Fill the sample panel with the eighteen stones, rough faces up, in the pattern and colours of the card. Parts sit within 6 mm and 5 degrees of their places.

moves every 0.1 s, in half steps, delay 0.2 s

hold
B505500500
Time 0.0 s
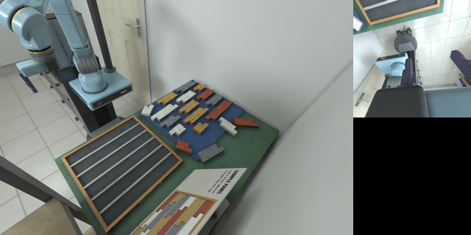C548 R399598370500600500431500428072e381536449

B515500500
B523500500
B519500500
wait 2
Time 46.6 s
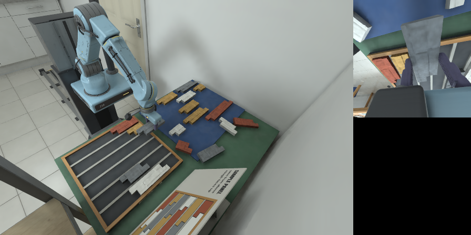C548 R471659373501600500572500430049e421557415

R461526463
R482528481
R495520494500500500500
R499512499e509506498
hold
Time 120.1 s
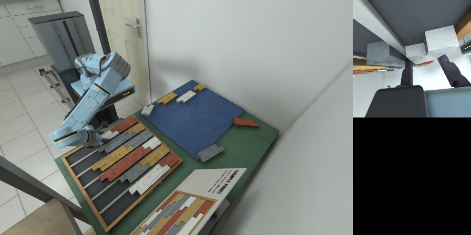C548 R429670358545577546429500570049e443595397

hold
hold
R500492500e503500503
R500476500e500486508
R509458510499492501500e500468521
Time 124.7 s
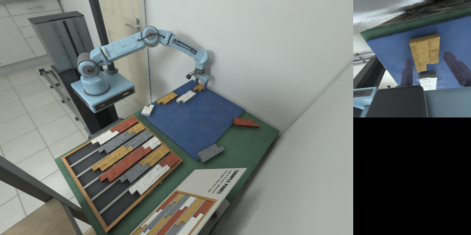C548 R547672480500600500573500432060e469600492

R500506500
hold
R500500500
hold
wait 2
R500500500500500500483
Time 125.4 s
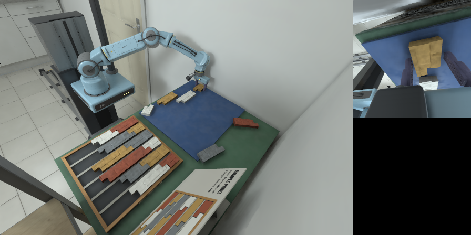C548 R547673480500600500573500432060e470601492

hold
hold
hold
hold
hold
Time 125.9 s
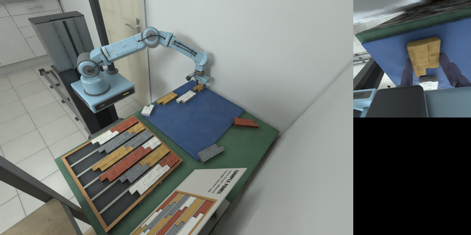C548 R547673479500600500573500432049e470601492

R500490500500500500490
R500474500
R496454493500506500500
R487434480500516500500
R471436453500526500500e476446498
R451458423500536500500e475444496
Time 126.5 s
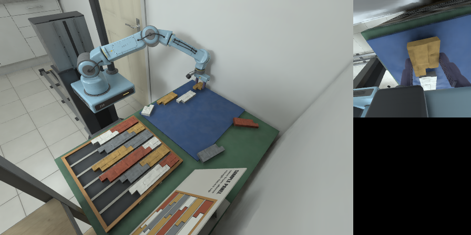C548 R547667479500600500571500429049e468595491

R439484404500542500500e476448489
R435494397500544500500e478454482
R434498392499546501500e484464479
R435500397499548501500e490474477
R435500397500550500500e491478473
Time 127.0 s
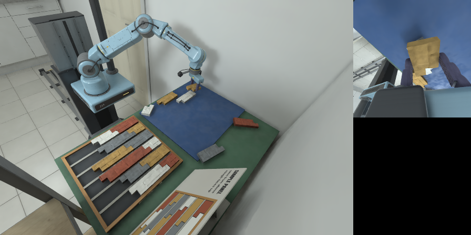C548 R532659455500600500541500409049e461582488

R435500397500552500500e496484469
R437500395499554501500e501490466
R435500394499554501500e503494462
R434500395500554500500e506498459
R435500397500556500500e508502455
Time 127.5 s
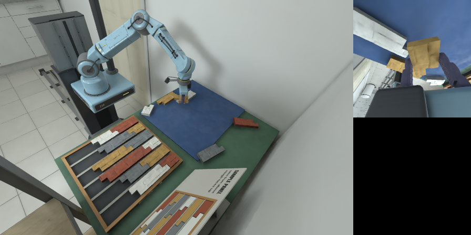C548 R515659427500600500492500400049e461578479

R434500395500558500500e509506451
R434500395500558500500e511512447
R435500394500558500500e511516441
R435500394499558501500e511518435
R435500397499558501500e510520431
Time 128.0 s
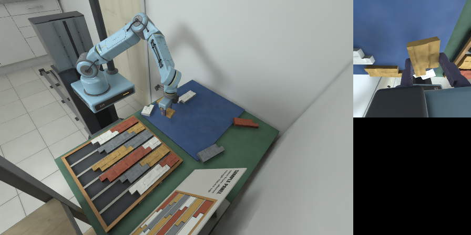C548 R497659398500600500442500418049e463580465

R434500395500560500500e508524425
R435498397500556500500e505528422
R435500397500556500500e501530418
R434500392500558500500e495532412
R435500394500556500500e491534410
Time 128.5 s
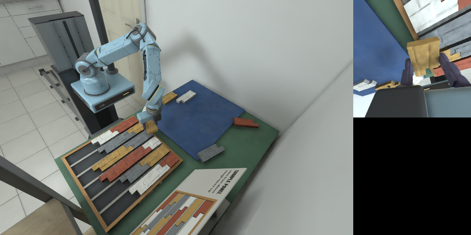C548 R480659370500600500408500461049e465586444

R437500398500554500500e484534409
R435500397499554501500e477536407
R434500395499552501500e469536404
R433500394499552499500e462540399
R433500394499550499500e452540400
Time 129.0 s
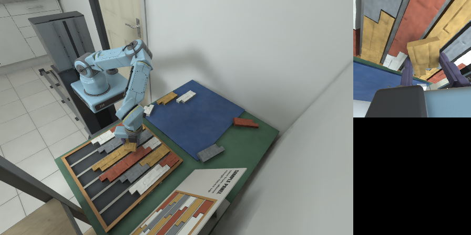C548 R462659341499600500401499512049e460596419

R435500397499546499500e442540401
R435500397500544500500e429544399
R438500400500542500500e418544402
R443506408499536499500e413544408
R454518426499528499500
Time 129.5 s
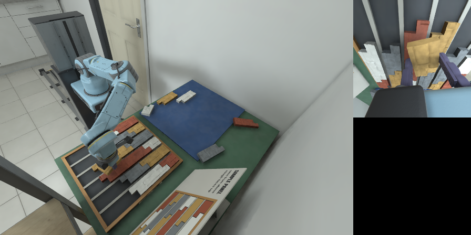C548 R445659312499600501416499554049e442608391

R470528449497520500500
R488530475499510499500
R499524493
hold
R501504501
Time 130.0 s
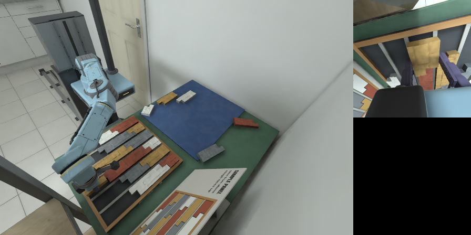C548 R436665298500600500428500570049e430616379

hold
R500500500
hold
hold
R503504503500502500500
R505510506
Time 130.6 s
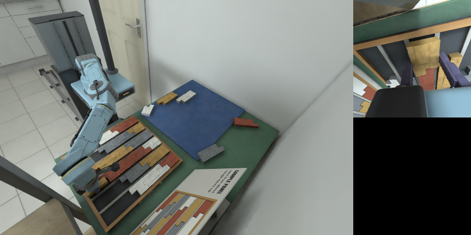C548 R436666298500600500428500570049e430617379

R504518504
R500524503
R497524500
R500518500
R500510500
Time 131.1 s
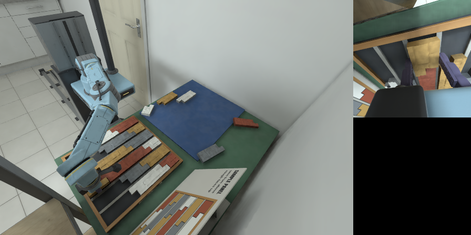C548 R437670299500600500429500570049e432619380

R500506500
hold
hold
R500502500499500501523
hold
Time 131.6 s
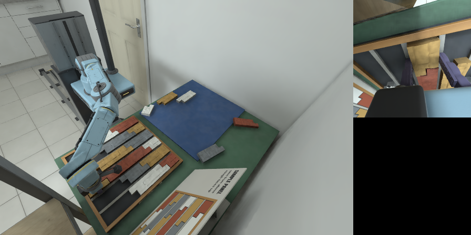C548 R437672299500600500429500570049e432619380

hold
hold
hold
hold
R500490500
R500476500
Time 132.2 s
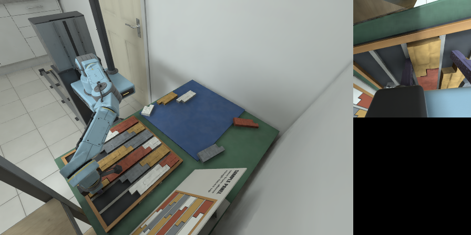C548 R437672299500600500429500570072e433619380

R501452501
R507430505499498499500
R524428524496494496500e526454528
R552442550493492493500e565452560
R576464571493492493500e585456584
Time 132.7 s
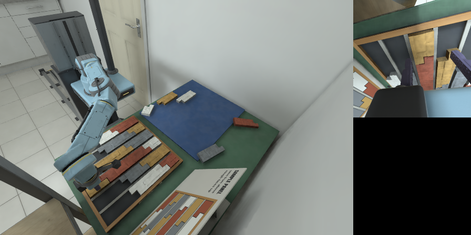C548 R438659301501600498428502569072e434611383

R583484579493492493500e584464591
R584498583493490493500e579474593
R584500583493490490500e569478594
R584500583493490490500e561482593
R587498583492488491500e553484593
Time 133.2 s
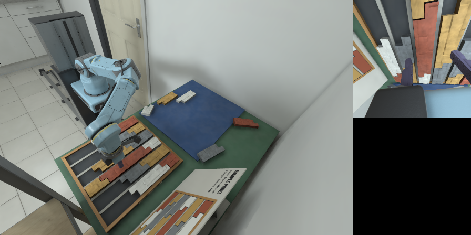C548 R460654322510599492423513562072e455602407

R588500585492488491500e547488593
R587500583492488488500e540488591
R584500583492488488500e534492588
R584498583495488488500e529496588
R587498583495490488500e526502585
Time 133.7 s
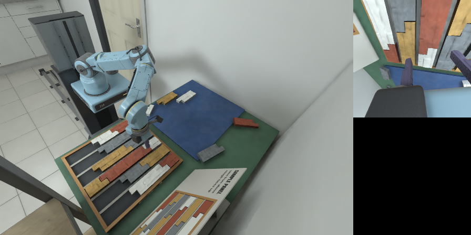C548 R483654345521597486418526552072e467599433

R586500582493490487500e522502583
R584500583492488488500e518504581
R585498584493488487500e513506580
R586500582495488488500e511510574
R586500582495488488500e508512571
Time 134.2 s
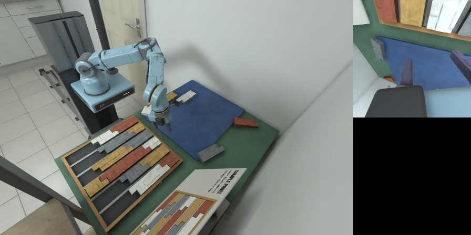C548 R506653367534593483417538541072e473600456

R585500584495490488500e505514571
R585500584495490488500e504518567
R587498586495490488500e503520562
R585498584495490488500e502520555
R584498583498490489500e501522548
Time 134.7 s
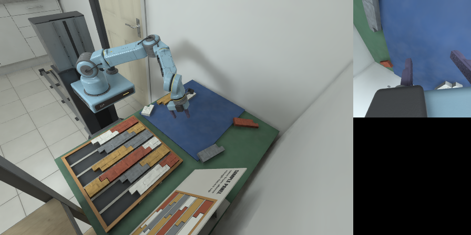C548 R530653390545588483418548531072e474604474

R583498582498490489500e501528545
R579504577498492491500
R572508573497494494500
R560508545502502487500
R548500508508516476500
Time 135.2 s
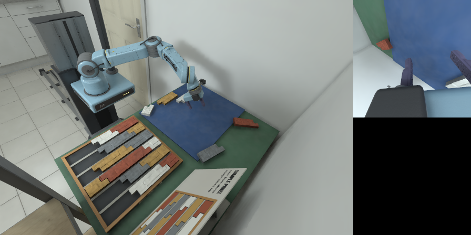C548 R551654412553583484420556523072e475611485

R541494476514528468500
R544490462519534458500e509528483
R550488457521538451500e509534483
R553486451522542447500e511538479
R555484450524546446500e511538476
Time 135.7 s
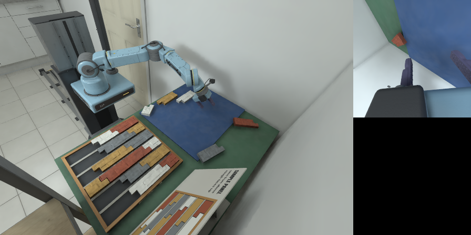C548 R565653408573565479450572549072e477618483

R555486450524546446500e510538475
R552486450522544447500e507538472
R547486451524542449500
R542488457520538454500
R534488463516532461500
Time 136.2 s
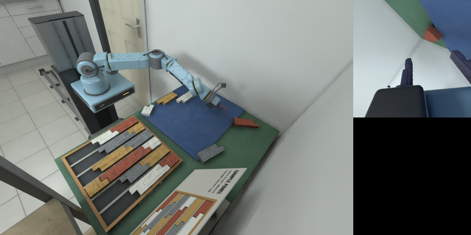C548 R579649396584534457511567574072e479627475

R528496472510522472500
R526510481501510483500
R529520487496502490500
R533526489495498491500
R526520490495498491500
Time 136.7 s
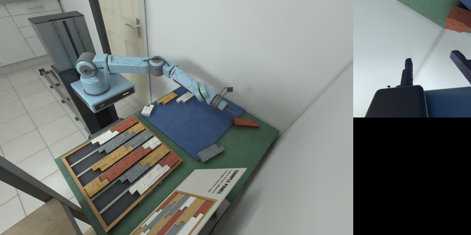C548 R588650390582518445537556574072e480633464

R513512496
hold
hold
hold
R511510498499500499500
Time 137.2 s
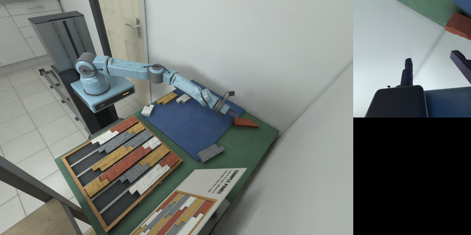C548 R592652389583514445539556573072e479638457

R522516494496500496500
R516512494
hold
hold
hold
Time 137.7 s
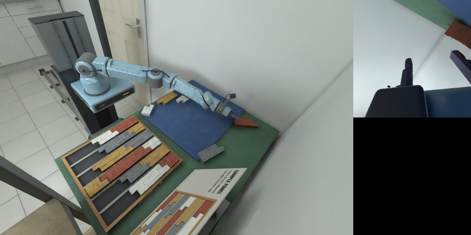C548 R595655388583511445540557572072e478640449

hold
hold
R503508497499498499500
R504516496
R503522494
R501518501
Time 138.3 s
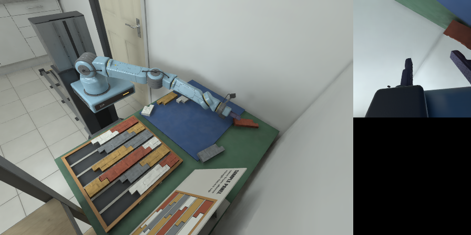C548 R595657387583510446540557572072e478642447

R500512500
R499516499
R490516501500500503500
R481516503500502506500
R473514509498502507500e507536575
